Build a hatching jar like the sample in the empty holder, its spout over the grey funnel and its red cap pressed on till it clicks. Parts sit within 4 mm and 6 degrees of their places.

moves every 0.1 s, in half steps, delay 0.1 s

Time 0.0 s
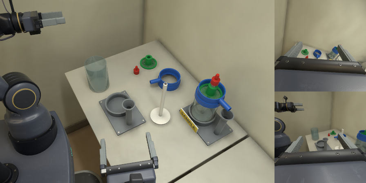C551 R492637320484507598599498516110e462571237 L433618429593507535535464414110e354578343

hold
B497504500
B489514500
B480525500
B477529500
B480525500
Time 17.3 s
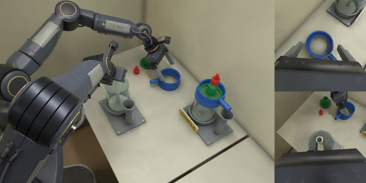C551 R481666401518579558595500470015e461578300 L537697437555579472455500411110e431627445

hold
R498500498
hold
hold
L506514496
L512530492502500498500
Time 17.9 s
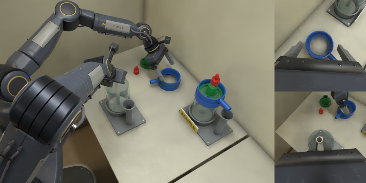C551 R481667401518579558595500470015e461578301 L538697437555579472455500411110e431627445

L514534491
L512530490
L510524492
L506516494
R498498498 L502506496
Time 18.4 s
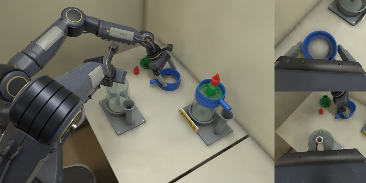C551 R481667401518579558595500470015e461578301 L541706436555579473455501411110e435634444

hold
hold
R498498498500500500515 L498498498500500500484
hold
hold
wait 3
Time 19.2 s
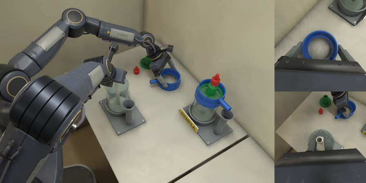C551 R481667401518579558595500470027e461578301 L542706436555579473455500411104e435634444

R498494496 L500494498500498500500
R494474488 L498474498500494500500
R491450476 L496450498500488500500
R490428462500504500500 L492428496502478500500e488424492
R492420448500510500500 L486416491500468500500e485400481
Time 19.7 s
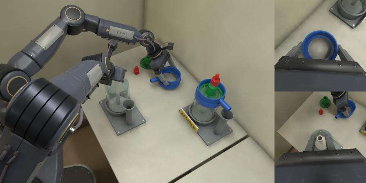C551 R480661399518579558595500470030e461576296 L541702436556579475460500409103e434630444

R501440424500520500500 L478416487500464500500e481390471
R514466400500528500500 L471418485500464500500e480388459
R522480391500530500500 L465420481500464500500e478388447
R525488387500532500500 L459422476500462500500
R524490389500530500500 L457426474500464502500
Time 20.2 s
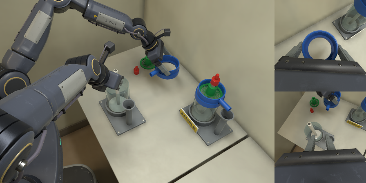C551 R482648377529579554588500452030e449566277 L535680432561579495491501400103e428599434

R524492389500530500500 L453428472500464502500
R526494389500530500500 L449430470500462500500
R525494387498530500500 L445432468500462500500
R525494385498530500500 L443434466500462500500
R524494391500530500500 L441438466500462502500
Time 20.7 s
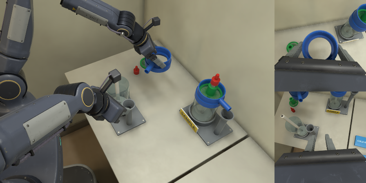C551 R490646347543579544571500429030e435563258 L523661425559579516526500403103e420575413

R522496403500528500500 L439442464500462502500
R517498417498524500500 L437444463500462500500
R510498444498518500500 L437450463500462500500
R507498464500514500500 L435452461500462502500
R503500482 L433458461500462502500
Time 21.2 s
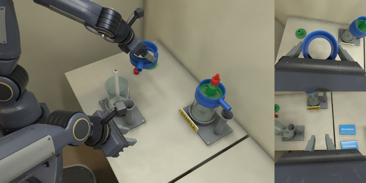C551 R496645323552579532552500415030e424563247 L506645415550579536558500419103e406565401

L432466459500462502500
R498498500 L432476459500462502500
L434490459502462502500
L441514464502464502500
L449536468500464502500
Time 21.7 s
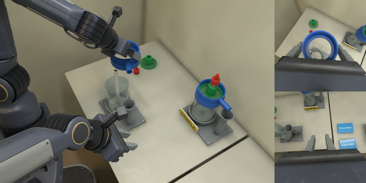C551 R496645321553579531550500413030e423563247 L489638404534579551583500444103e399563398

L461560478500462502500
L474572489500464500500
L488576496500478500500
L496572498
L496554500
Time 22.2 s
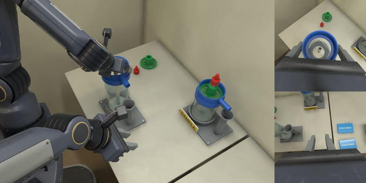C551 R497645321553579531550500413030e423563247 L480654399517579559596501472103e412564395

L496534500
L498516500
hold
L498498498
hold
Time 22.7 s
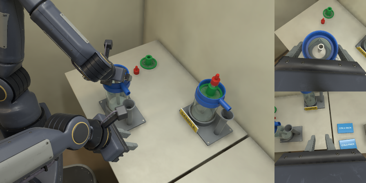C551 R496645321553579531550500413030e423564247 L480663399517579559596501472103e418566394

hold
hold
L498500500
R498500502 L498500502
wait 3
L498508498
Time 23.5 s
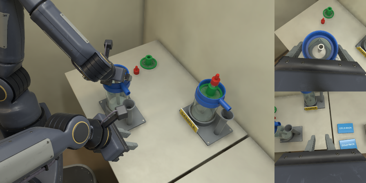C551 R496645321553579531550500413030e424563247 L480663400517579559596501472103e418566394

L498518498
L500522500
L500518500
L498518500
L496518500
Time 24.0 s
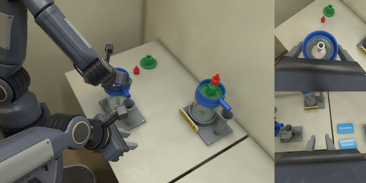C551 R496645321553579531550500413030e424563247 L480668399517579559596501472103e421567393

L498514500
L498510500
L498504500
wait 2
L498500500500500500510
hold
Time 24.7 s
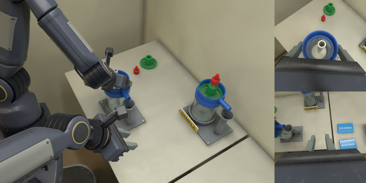C551 R496645321553579531550500413030e424563247 L480671400517579559596501472103e424568393

hold
hold
L496486494
L493464484
L498450500500506500460
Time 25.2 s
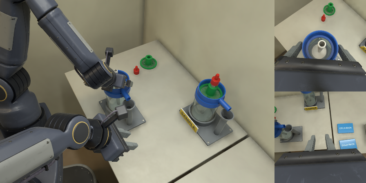C551 R496645321553579531550500413030e424563247 L480670399517579559596501472110e423568393

L510448538500514500460
L521458575500520500460
L524470591500522500500
R498498500 L526482597500520498460
L530490597500518498465
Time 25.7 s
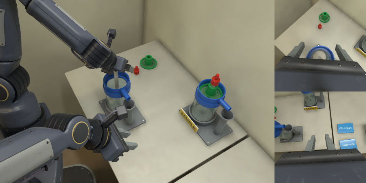C551 R496645321553579531550500413030e424563247 L484658414525579556591501458083e408565400

L532498597500518500500
L534508595500518500500
L534518591500518498500
L537530588500518498500
L539542582500518498500
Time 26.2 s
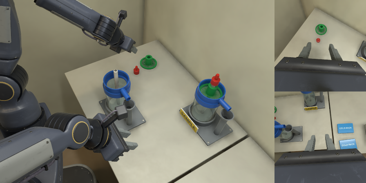C551 R496645321553579531550500413030e424563247 L493660438534579551583500444056e410567404

L539552574500518500500
L539562566500518500500
L540572558500516498500
L538578548500516498500
L538584542500516498500
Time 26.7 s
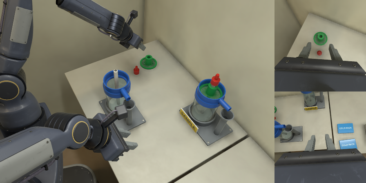C551 R496645321553579531550500413030e424563247 L503675458541579545573500432056e423577413

L535578531500514498500
L529570523500512500500
L521556515500510500500
L514538507
L508522502500504498500
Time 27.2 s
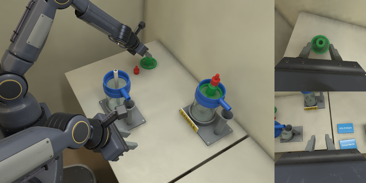C551 R496645321553579531550500413030e423563247 L512695467547579539564500423056e435591422

hold
L498500500500500500500
L498498498
hold
hold
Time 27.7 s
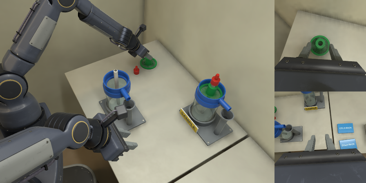C551 R496645321553579531550500413030e423563247 L513698468548579538563500422056e437593423

L508518502
L516540509
L518548513
L514540513500500500500
L510530508
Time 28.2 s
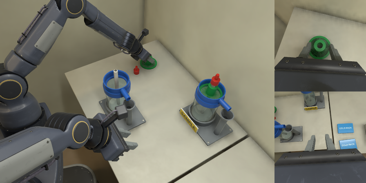C551 R496645321553579531550500413030e423563247 L516706470548579538562500422056e442599424

L508522504
L504510502
hold
hold
L498496498500500500470
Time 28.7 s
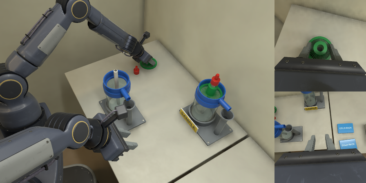C551 R496645321553579531550500413030e423563247 L517711472548579538563500422056e445604425

hold
L498498498
hold
hold
hold
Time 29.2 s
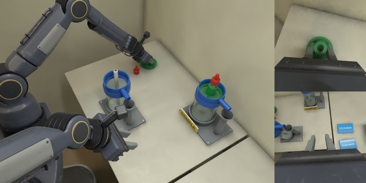C551 R496645321553579531550500413030e423563247 L518710471547579538563500422035e444604425

L498496498
L498476498500502500500
L496448496500504500500
L493424486500506500500
L487410473500508500500
L481406463500510500500
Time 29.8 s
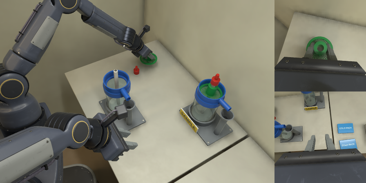C551 R496645321553579531550500413030e423564247 L517698470549579537560500420035e437599428

L476408453500510500500
L472416445500510500500
L470420439500510500500
L467426433498510500500
L465428431498510500500
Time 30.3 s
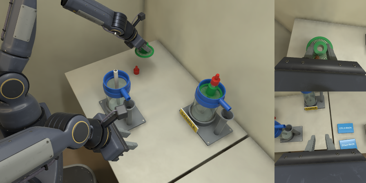C551 R496645321553579531550500413030e424563247 L510675456552579532552500415035e420583424

L463430428500508500500
L463434424500508500500
L461438422500510502500
L459440420500510502500
L459444422498510500500
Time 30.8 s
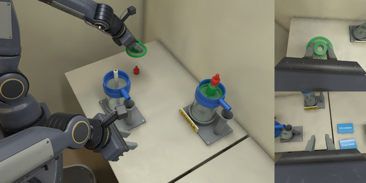C551 R496645321553579531550500413030e424563247 L500657436554579528545501410035e403570413

L459446420498510500500
L459450418500510500500
L457454414500510500500
L455462414498510500500
L455470414498510500500
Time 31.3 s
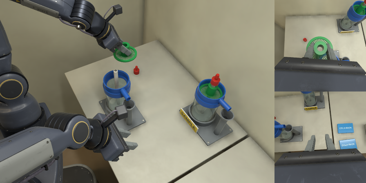C551 R496645321553579531550500413030e424563247 L490644414557579522536500407035e387564401

L461490424500510500500
L472512441500508500500
L483522463498506500500
L493522486498504500500
L496516496
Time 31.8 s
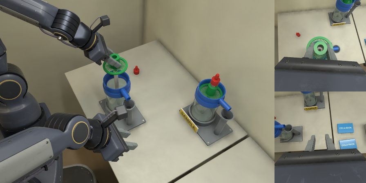C551 R496645321553579531550500413030e424563247 L482644398559579518529500404035e378563395

hold
hold
hold
L500510500
L500520502502500500500
L498524500
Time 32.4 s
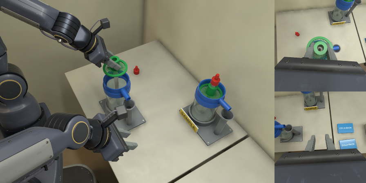C551 R496645321553579531550500413030e424563247 L482647398558579517529500404035e379563396

L498524498
L498536500
L498548500
L498554500
L498554500
